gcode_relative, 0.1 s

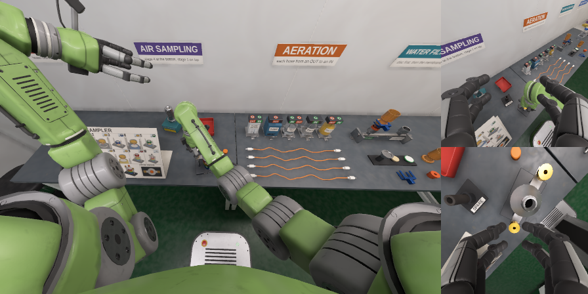R 510 139 179, -1 -1 -100, -76 -64 1, 25, tips 18 -21 147, 18 20 146, -18 20 146, -18 -20 147. L 517 251 595, 62 -54 -57, -66 -75 0, 85, tips 18 50 147, 18 -50 147, -18 -50 147, -18 50 147. Base. Camera 106 5 799, 57 2 -82, 3 -100 0

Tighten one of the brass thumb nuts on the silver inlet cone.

T1 G91 G1 X0.4 Y0.0 Z-2.2 A-0.1 B0.2 C6.4 S25.5
T2 G91 G1 X0.0 Y0.0 Z0.0 A0.0 B0.0 C0.0 S84.9
